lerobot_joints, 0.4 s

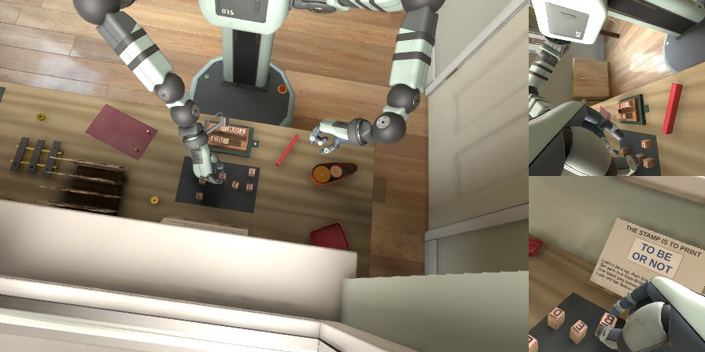R joints 119 17 48 99 20 14 2, 580 21 81, 4 53 -85, 100 0 5, 5, tips 13 27 104, 14 52 105, 6 36 56, -8 34 50. L joints 149 41 6 91 -16 -70 -136, 487 262 172, 38 -30 -87, 61 79 0, 13, tips 12 -21 104, 13 -58 105, 6 -36 62, -9 -34 55. Torso joints 589. Base. Camera 857 101 1026, -30 4 -95, -14 99 8
{"right_j1.pos": 119.3, "right_j2.pos": 16.9, "right_j3.pos": 47.6, "right_j4.pos": 98.8, "right_j5.pos": 19.5, "right_j6.pos": 14.3, "right_j7.pos": 1.9, "right_grip.pos": 6, "right_thumb_x.pos": 12.7, "right_thumb_y.pos": 26.9, "right_thumb_z.pos": 104.1, "right_index_x.pos": 13.6, "right_index_y.pos": 52.3, "right_index_z.pos": 104.6, "right_middle_x.pos": 5.8, "right_middle_y.pos": 36.4, "right_middle_z.pos": 55.8, "right_ring_x.pos": -8.2, "right_ring_y.pos": 33.9, "right_ring_z.pos": 50.2, "left_j1.pos": 148.9, "left_j2.pos": 40.9, "left_j3.pos": 5.9, "left_j4.pos": 90.8, "left_j5.pos": -15.6, "left_j6.pos": -69.6, "left_j7.pos": -136.4, "left_grip.pos": 16, "left_thumb_x.pos": 12.3, "left_thumb_y.pos": -21.5, "left_thumb_z.pos": 104.3, "left_index_x.pos": 12.8, "left_index_y.pos": -58.2, "left_index_z.pos": 105.0, "left_middle_x.pos": 5.7, "left_middle_y.pos": -36.3, "left_middle_z.pos": 61.7, "left_ring_x.pos": -8.6, "left_ring_y.pos": -33.9, "left_ring_z.pos": 55.1, "t1.pos": 589.4, "forward.pos": 0.0, "left.pos": 0.0, "turn_left.pos": 0.0}

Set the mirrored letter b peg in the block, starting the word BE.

{"right_j1.pos": 124.6, "right_j2.pos": 18.2, "right_j3.pos": 49.9, "right_j4.pos": 119.9, "right_j5.pos": 26.6, "right_j6.pos": 27.8, "right_j7.pos": 13.1, "right_grip.pos": 0, "right_thumb_x.pos": 13.6, "right_thumb_y.pos": 37.2, "right_thumb_z.pos": 100.5, "right_index_x.pos": 14.9, "right_index_y.pos": 42.7, "right_index_z.pos": 101.4, "right_middle_x.pos": 5.8, "right_middle_y.pos": 36.4, "right_middle_z.pos": 54.4, "right_ring_x.pos": -8.2, "right_ring_y.pos": 34.9, "right_ring_z.pos": 48.2, "left_j1.pos": 148.7, "left_j2.pos": 40.9, "left_j3.pos": 5.9, "left_j4.pos": 90.7, "left_j5.pos": -15.6, "left_j6.pos": -69.6, "left_j7.pos": -136.4, "left_grip.pos": 16, "left_thumb_x.pos": 12.6, "left_thumb_y.pos": -21.9, "left_thumb_z.pos": 104.3, "left_index_x.pos": 12.7, "left_index_y.pos": -58.3, "left_index_z.pos": 104.9, "left_middle_x.pos": 5.7, "left_middle_y.pos": -36.4, "left_middle_z.pos": 61.9, "left_ring_x.pos": -8.6, "left_ring_y.pos": -33.9, "left_ring_z.pos": 55.2, "t1.pos": 589.5, "forward.pos": 0.0, "left.pos": 0.1, "turn_left.pos": 0.0}
